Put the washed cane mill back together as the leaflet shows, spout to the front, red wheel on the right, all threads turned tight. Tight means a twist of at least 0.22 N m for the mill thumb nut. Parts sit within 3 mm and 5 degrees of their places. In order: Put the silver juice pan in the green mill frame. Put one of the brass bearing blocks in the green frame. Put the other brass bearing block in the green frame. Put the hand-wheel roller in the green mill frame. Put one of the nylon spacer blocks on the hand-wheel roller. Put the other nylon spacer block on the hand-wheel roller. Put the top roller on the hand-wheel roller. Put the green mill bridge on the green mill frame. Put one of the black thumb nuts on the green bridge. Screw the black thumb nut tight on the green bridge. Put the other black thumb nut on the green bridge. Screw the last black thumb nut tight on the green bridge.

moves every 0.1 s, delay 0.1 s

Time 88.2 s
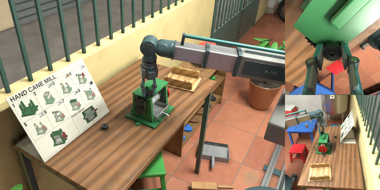C534 R504680523500600500600500503032e529626518

R500502501500578500500
R500502501500578500500
R500502501500578500500
R500502501500578500500
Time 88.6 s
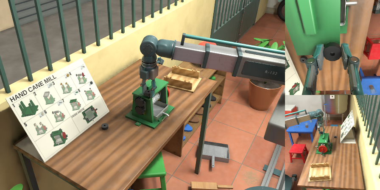C534 R504680523500600500570500428032e529626518

R500502501500574500500
R500502501500555500500
hold
hold
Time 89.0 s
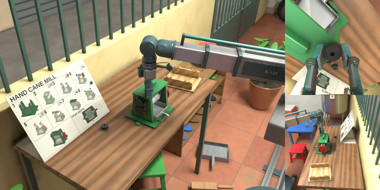C534 R504680523500600500513500401032e528626518

hold
hold
hold
R500502500500501500510
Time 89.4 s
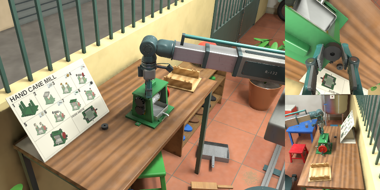C534 R504680523500600500509500400032e528626518

R500502500500501500506
hold
R500499500500500500500
R500499500500496500500
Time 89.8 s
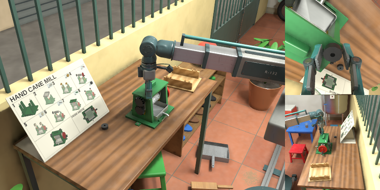C534 R504681523500600500508500400039e529627518

R500499500500477500500
R500500500500455500500
R500500500500437500500
R500500500500428500500
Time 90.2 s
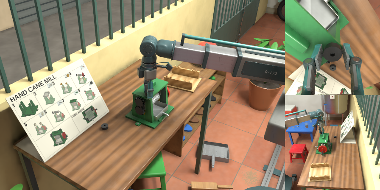C534 R504681523500600501542501409039e529626518

R500500500500424500500
R500500500500423500500
R500500500500423500500
R500500500500423500500
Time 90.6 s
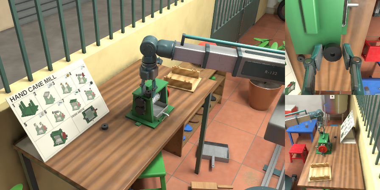C534 R504681523500600500595501468039e529626518

R500500500500423500500
R500500500500423500500
R500500500500423500500
R500500500500423500500
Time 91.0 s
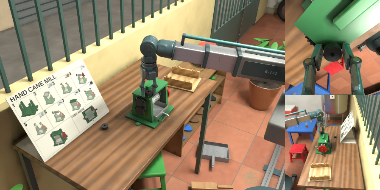C534 R504681523499600500588501548039e529626518

R500500500500423500500
R500500500500423500500
R500500500500423500500
R500500500500423500500
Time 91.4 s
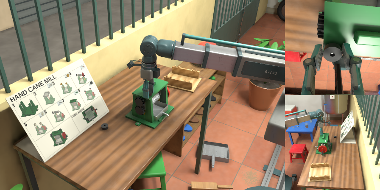C534 R504681523500600499525501597039e529626519

R500500500500423500500
R500500500500423500500
R500500500500423500500
R500500500500423500500
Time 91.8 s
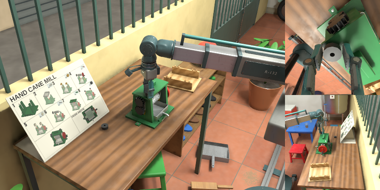C534 R504681523500600499446501584039e528626519

R500500500500423500500
R500500500500423500500
R500500500500423501500
R500500500500423501500
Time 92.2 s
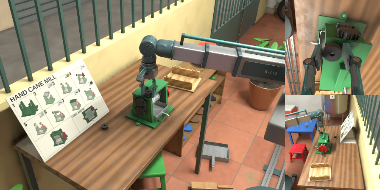C534 R504681523501600499402501518039e528626519

R500500500500423501500
R500499500500423500500
R500499500500423500500
R500500500500426500500
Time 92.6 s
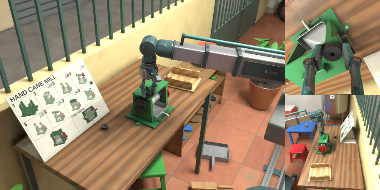C534 R504680523500600500420500440039e528626518

R500500500500445500500
hold
hold
R500500500500496500482
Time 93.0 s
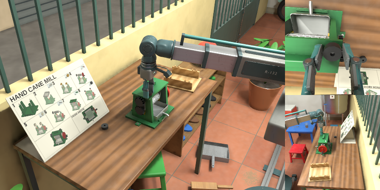C534 R504680523500600500456500410039e528626518

hold
hold
hold
hold
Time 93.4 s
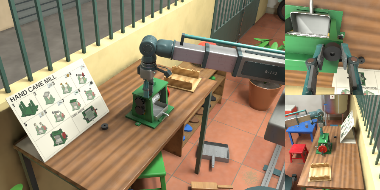C534 R504680523500600500457500410031e528626518

hold
R500500500500504500500
R500500500500523500500
R500500500500545500500
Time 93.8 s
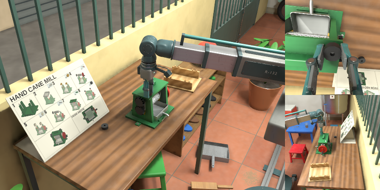C534 R504680523500600500453500412031e528626518

R500500500500563500500
R500500500500572500500
R500500500500575500500
R500500500500577500500
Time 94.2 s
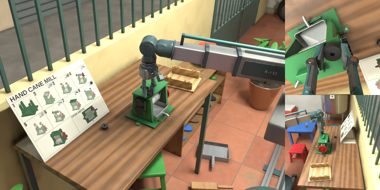C534 R504680523500600500407500463031e528626519

R500500500500577500500
R500500500500577500500
R500500500500577500500
R500500500500577500500
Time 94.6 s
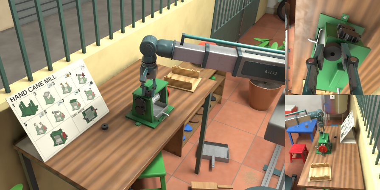C534 R504680523500600499410500543031e529626519

R499500500500577500500
R499500500500577500500
R499500500500577500500
R499500500500577500500
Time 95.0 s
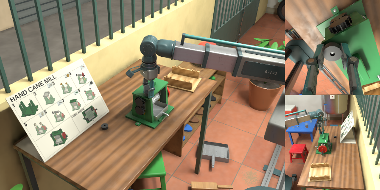C534 R504680523500600499470500595031e529626519

R499500500500577500500
R499500500500577500500
R499500500500578500500
R499500500500578500500
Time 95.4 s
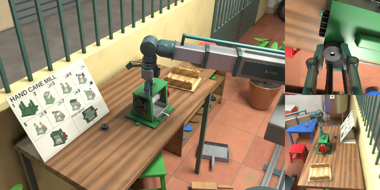C534 R504681523499600500550500587031e529626518

R499500500500577500500
R499500501500577500500
R499500501500577500500
R499500501500577500500
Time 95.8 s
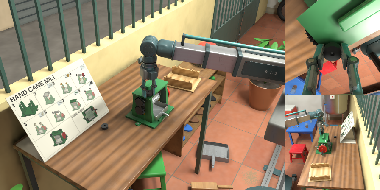C534 R504681523499600500597500522031e529626518

R499500501500577500500
R500500501500577500500
R500500501500577500500
R500500501500577500500
